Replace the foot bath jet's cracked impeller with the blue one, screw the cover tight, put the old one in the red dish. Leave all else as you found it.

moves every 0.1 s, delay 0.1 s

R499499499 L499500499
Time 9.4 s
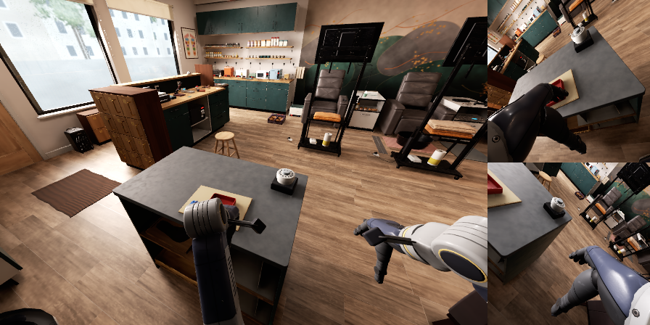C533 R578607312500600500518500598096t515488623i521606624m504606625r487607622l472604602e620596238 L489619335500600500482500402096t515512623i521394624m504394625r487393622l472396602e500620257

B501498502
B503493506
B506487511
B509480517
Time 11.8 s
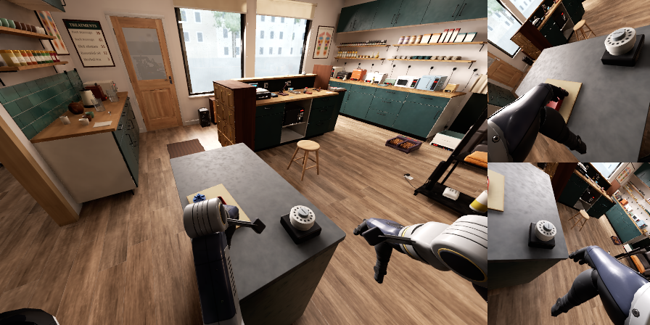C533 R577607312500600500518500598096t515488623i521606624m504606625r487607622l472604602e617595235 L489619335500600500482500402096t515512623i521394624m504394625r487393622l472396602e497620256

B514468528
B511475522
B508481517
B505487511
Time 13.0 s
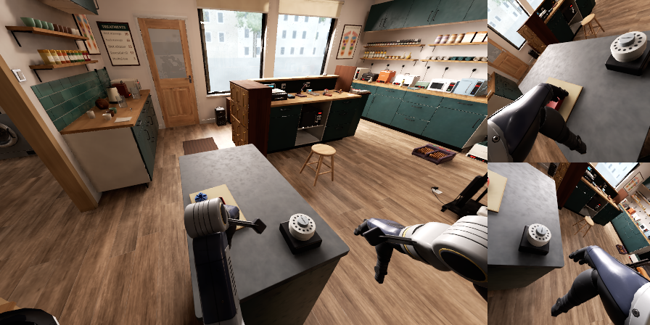C533 R578607312500600500518500598096t515488623i521606624m504606625r487607622l472604602e620596237 L489619335500600500482500402096t515512623i521394624m504394625r487393622l472396602e500620257

hold
hold
Rr500497501
Ri501500500m501500500r500476499l501488505
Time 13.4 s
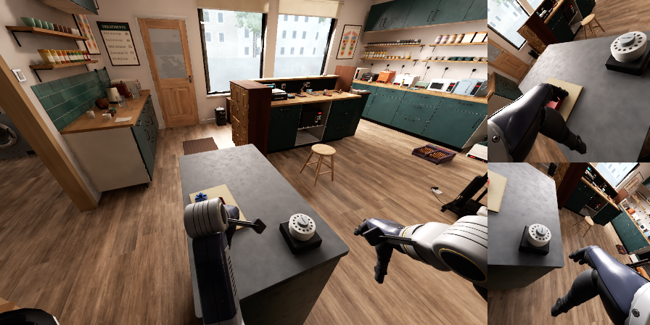C533 R578607312500600500518500598096t515488623i521606624m504606625r487607622l472604602e620596238 L489619335500600500482500402096t515512623i521394624m504394625r487393622l472396602e500620257

Ri502500500m502500500r501442481l505457504
Rr502440455l507437481
Ri502500500r502461450l505449456
Rl503477458
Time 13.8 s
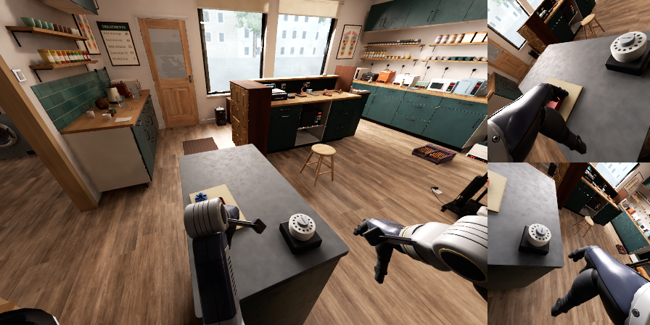C533 R578607312500600500518500598096t515488623i523605624m506606625r489544592l477549597e620596238 L489619335500600500482500402096t515512623i521394624m504394625r487393622l472396602e500620257

Rr501499488
Rl500502493
R499500500500501500500t500505501i500491501m500494500r501501496l500501495
R497500503500504500500t500512501i500485501m500488500
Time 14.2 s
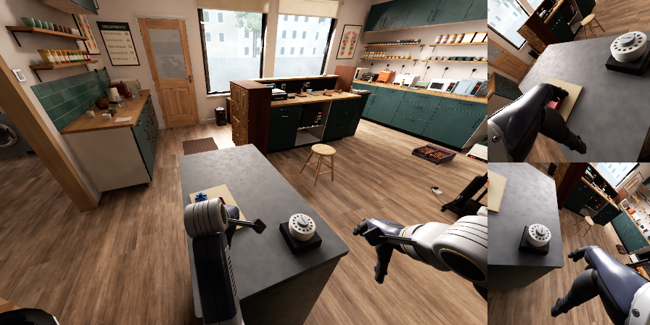C533 R578607312500600500518500598096t515488623i524605624m506606625r490540570l478539563e620596238 L489619335500600500482500402096t515512623i521394624m504394625r487393622l472396602e500620257

R494500507500508500500i500486500m500488500
R492500511500512500500t500513500i500489500m500488500
R490501514500515500500t500513500i500489500m500488500e498489531
R489501515500517499500t500513500i500494500m500488500e500481533
